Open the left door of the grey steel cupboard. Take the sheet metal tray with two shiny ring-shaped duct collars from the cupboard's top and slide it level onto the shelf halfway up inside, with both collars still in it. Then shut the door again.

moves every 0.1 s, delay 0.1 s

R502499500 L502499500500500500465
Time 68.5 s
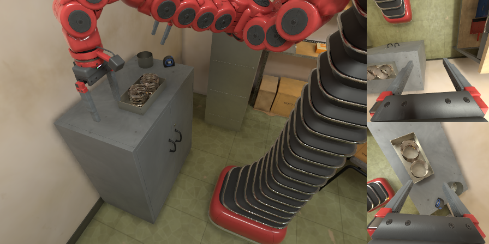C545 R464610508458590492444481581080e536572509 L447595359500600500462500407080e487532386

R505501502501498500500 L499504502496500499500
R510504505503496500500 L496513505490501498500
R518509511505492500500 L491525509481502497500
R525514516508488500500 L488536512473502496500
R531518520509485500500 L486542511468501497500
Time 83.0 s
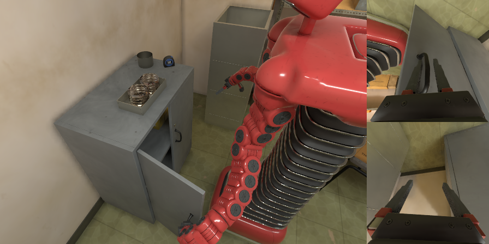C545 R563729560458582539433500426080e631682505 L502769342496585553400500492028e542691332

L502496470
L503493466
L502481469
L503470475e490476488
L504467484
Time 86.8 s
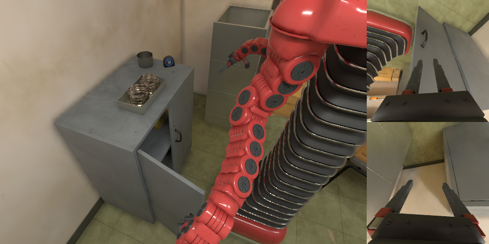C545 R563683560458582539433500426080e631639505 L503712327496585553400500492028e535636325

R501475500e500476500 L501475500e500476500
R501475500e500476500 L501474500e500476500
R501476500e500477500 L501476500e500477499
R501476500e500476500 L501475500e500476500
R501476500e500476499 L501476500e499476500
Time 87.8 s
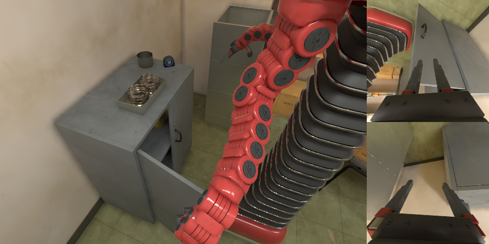C545 R563666560457582539433500426080e631619505 L503694327496585553400500492028e534617325

hold
L491494506499501500497
L480489512499502501500e494499504
L466483522498504502500e491500507
L458478529498505503500
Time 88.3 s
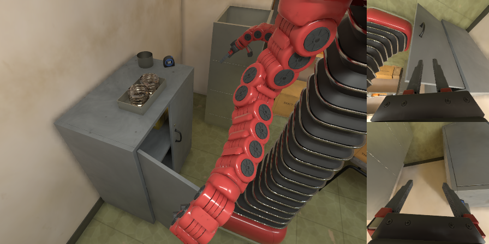C545 R563666560457582539433500426080e631619505 L499692329496585552400500493025e533616326

L454476537498506503500
R501499500 L454475542499506503500
L458476546499506503500
L461476549499507503500e474492521
L465477552499507502500
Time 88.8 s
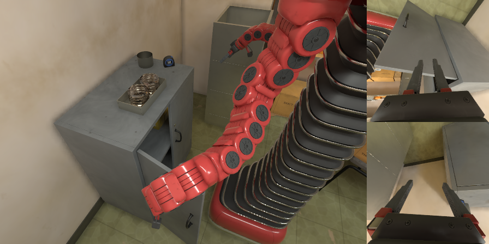C545 R563666560458582539433500426080e631619505 L478682347498587549400496503025e524614334

L468477555499507502500
L472479556498507501500
L476480558498507501500
L478481560498507501500
L481482561498507501500
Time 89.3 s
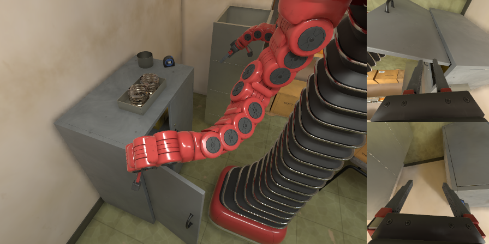C545 R563666560458582539433500426080e631619505 L466674369501589547401494513025e515612342

Re500500500 L484483562498507501500e478493535
Re500500499 L487484563498507502500e479492537
L490485564497506502500e481489539
Re498502501 L492486564497506502500e483490541
L494486565496506502500
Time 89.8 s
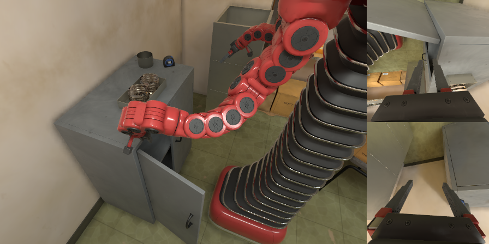C545 R563666560458582539433500426080e631619505 L459668395504590543403493523025e506609357

L495487565496505503500
L497488565496505504500
L498488565496504504500
L500488565496504505500
Re499500501 L501488565496503505500e495492551
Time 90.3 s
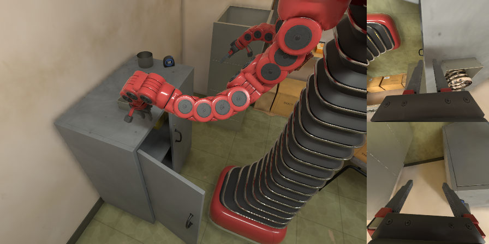C545 R563666560458582539433500426080e631619505 L457663423503593536405491531025e499607376

Re499500502 L502489565496503506500e499489551
L503488566497502507500e501489553
L504488565497502508500
L507488565497501509500
L508488562497501509500
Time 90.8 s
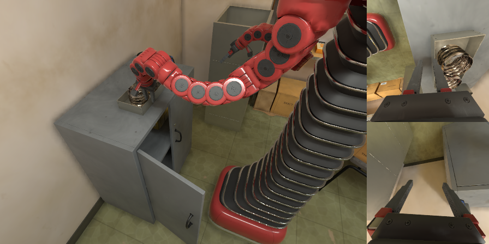C545 R563666560458582538433500426080e631620505 L457659451496595531408485535025e498603398

L509489557498501509500
L507491544498501507500
L505494530499500505500
L503496515
hold
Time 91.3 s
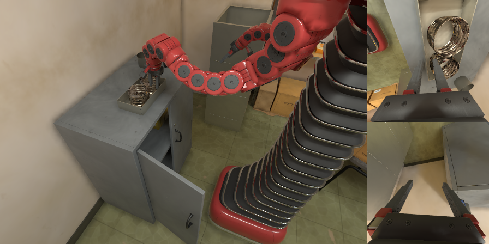C545 R563666560457582538433500426080e631620505 L460655473486595528410476537025e502602418

L501498501
hold
hold
L502507499500500499500
L503516500499500497500
L503528502497500493500
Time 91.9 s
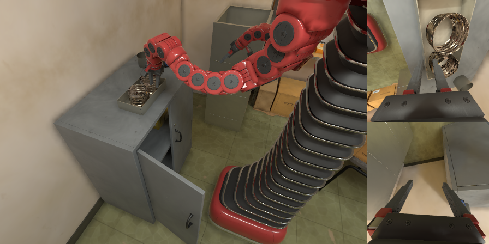C545 R563666560457582538433500426080e631620505 L460655473486595528410476537025e502602419

L502533505496500490500
L503536507495500487500
L504535506494500487500
L505524504495500490500
L505513501496501494500
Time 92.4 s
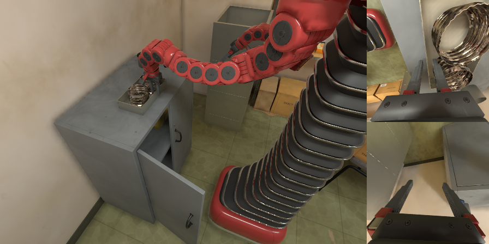C545 R563666560457582538433500426080e631620505 L461671476503597522407495537025e500601435

L502505499
L502503499
hold
hold
hold
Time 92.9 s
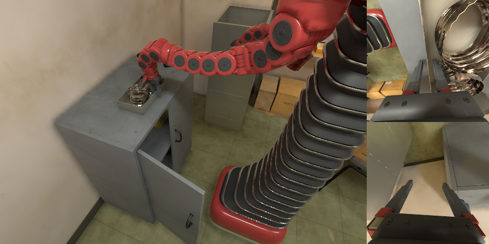C545 R563666560457582538433500426080e631620505 L462674476507598520408499538025e499599438

L501499499500500500475
Le500496503
hold
hold
hold
hold
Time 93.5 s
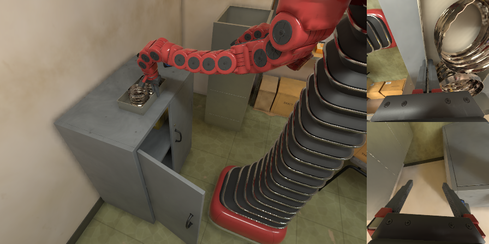C545 R563666560457582538433500426080e631619505 L462674476507598520408499538003e499598438

L500497499
L500493499
L500490499
L500488499
L500489499
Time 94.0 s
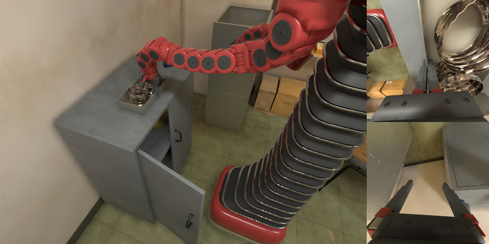C545 R563666560458582538433500426080e631619504 L462673476508598519408500538003e499598439

L500491499
hold
L500495499501500502500
hold
L500497499
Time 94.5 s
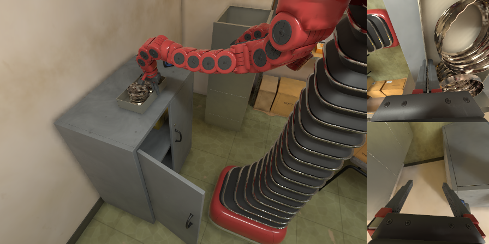C545 R563666560457582538433500426080e631619504 L462671476508598519408500538003e499597438

hold
L502498497501500502500
L504497493
L509497486
L515498477500499501500
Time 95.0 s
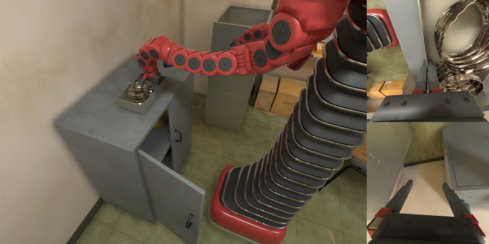C545 R563666560458582538433500426080e631619504 L462671476507598520408498538003e500599436

L521497470
L528499460
Re498500501 L533499453e506513434
Re498500501 L538499447e507509428
Re499500500 L540499444e508509429
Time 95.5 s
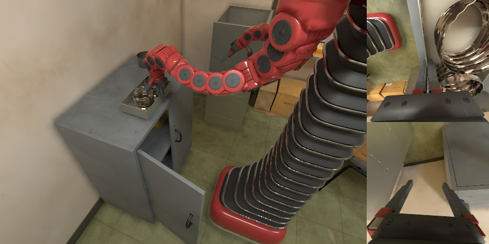C545 R563666560457582538433500426080e631619504 L471670464504598520407496538003e504607415

L541499444e511512432
L541500444
L540499445
L538499446
L535498450
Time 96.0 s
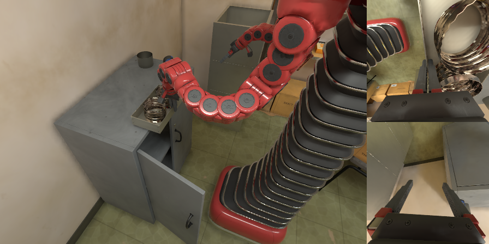C545 R563666560458582538433500426080e631620505 L488671441504598520408497538003e510610385

L531498456
L526498465e521505468
L519498473e517508478
L512498481
L507498488
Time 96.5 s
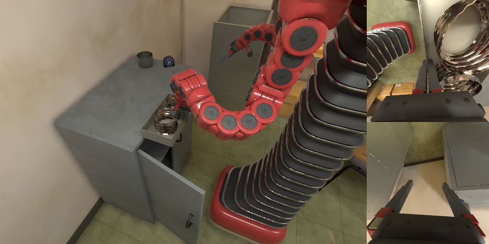C545 R563666560457582539433500426080e631620505 L501671424506598519407498538003e520611368

hold
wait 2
L500497499
hold
hold
R501501499 L500500499
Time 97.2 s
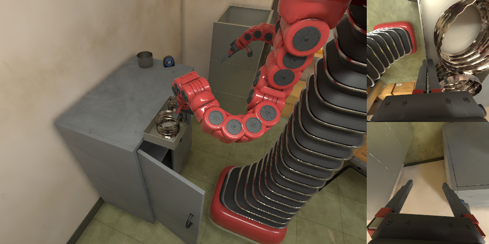C545 R563666560458582538433500426080e631620505 L503671421507598520407499538003e522612365

R501505499e500504501 L500503499e499505501
R501510499e500509501 L500508499e499510501
R501514499e500515502 L501512500e499515501
R501517500e500519501 L501516500e499518500
R501521500e499523501 L501520500e499522500
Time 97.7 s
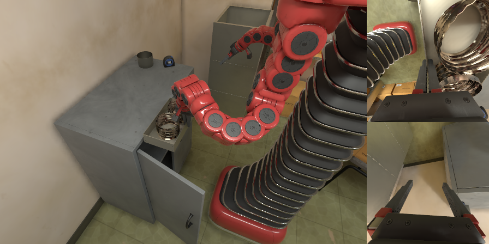C545 R563670560458582538433500426080e631622505 L503675421507598520407499538003e522615365

R501525500e499526500 L500523499e500525500
R501529499e499528499 L500527499e501527500
R501531499e499528499 L500529499e501528500
R501529499e500528500 L501528499e501527500
R501527500e500528500 L500526500e500527500
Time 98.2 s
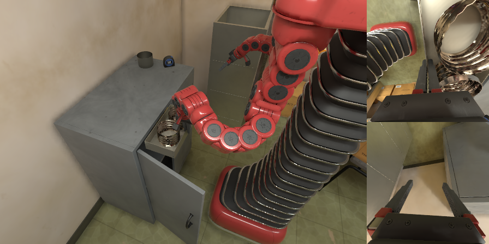C545 R563682560458582538433500426080e631633504 L503687420507598520407500538003e523626365

R501526500e499528501 L500525500e500527500
R501527500e499528500 L500524500e499527500
R500527499e499527500 L500524500e500526500
R501524499e499526501 L501522500e499525500
R501524499e500526501 L501523499e499525500
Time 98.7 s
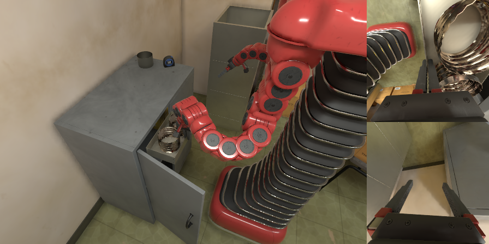C545 R563694560458582538433500426080e631645504 L503699421507598520407499538003e523637365

R501525500e500527501 L501524499e500526500
R501528500e499528500 L500526499e500527500
R500525500e499526501 L500523500e499526500
R501525499e499527500 L500524500e499526500
R501525499e500527500 L500524500e500526500
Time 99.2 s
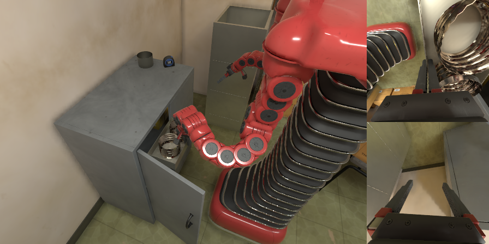C545 R563706560458582538433500426080e631658504 L503711421507598520407499538003e523651365

R501526499e499528500 L501525499e500527500
R501526500e499527501 L500524499e500526500
R501524500e499526501 L500523499e500525500
R501524500e500525501 L500523499e499524500
R501524499e500525501 L501522500e499525500
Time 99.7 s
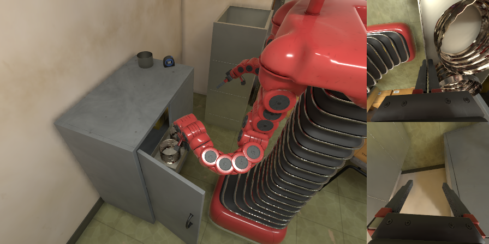C545 R563716560458582538433500426080e631668504 L503722420507598520407499538003e523660365

R501526499e500527501 L501524500e499526500
R501527499e499529500 L500525500e500528500
R501527500e499528500 L500525499e499527500
R500527500e499527500 L500525499e500526500
R500525500e499526501 L500523499e500525500
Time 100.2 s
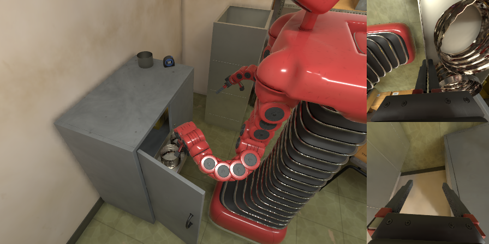C545 R563728560458582538433500426080e631679504 L503733421507598520407499538003e523672365

R501525499e499526500 L501524500e500526500
R501523499e500526500 L500522500e499525500
R501525499e500526501 L500523500e499526500
R501526500e500527501 L500525499e499526500
R501527500e499528501 L500525499e500527500
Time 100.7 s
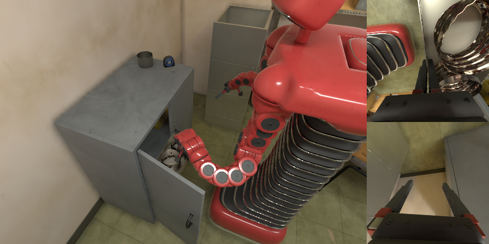C545 R563739560458582539433500426080e631690504 L503744421507598520407499538003e523683365

R501526500e499528500 L501525499e500527500
R500526499e499527500 L500524500e500526500
R501525499e500526500 L500524500e500526500
R501526499e500526501 L500524500e500526500
R501525500e500527501 L500523500e500526500
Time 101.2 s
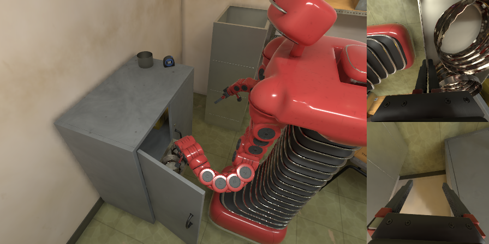C545 R563751560458582538433500426080e631702504 L503756421507598520407499538003e523695365

R500526500e499528501 L501524499e500526500
R500524500e499527501 L500523499e499525500
R500523500e499526501 L500521499e499524500
R501519500e500524502 L500518500e498523500
R501515499e500520502 L501514500e498519500
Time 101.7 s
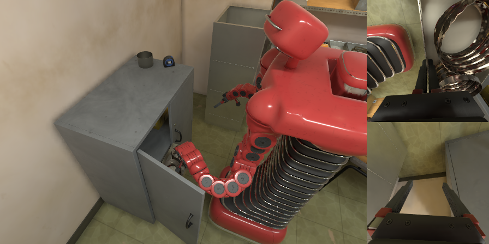C545 R563761560457582539433500426080e631713504 L503767420507598520407499538003e523706365

R501511499e500514501 L501510500e499515500
R501507500e500508500 L500505499
hold
hold
hold
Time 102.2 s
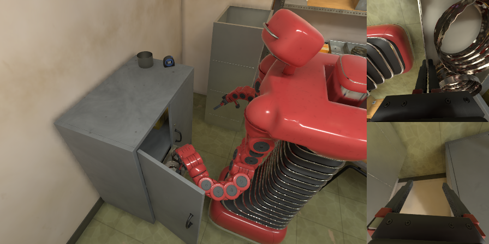C545 R563765560457582539433500426080e631719505 L503771421507598520407499538003e522712365

L497499501
L493500503
L485502506
L478503509
L468505513
L459505516
